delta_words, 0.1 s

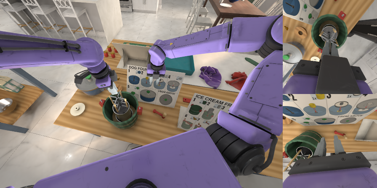R 78 457 380, 0 100 0, 100 0 -7, 28. L -135 385 265, 14 99 2, 16 -1 -99, 9. Base. Head -16 58. Camera 739, 0 84 54, 100 0 0

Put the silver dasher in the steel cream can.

R right 0 L down 21 near 1 tipaway 0 close 9 B500500500
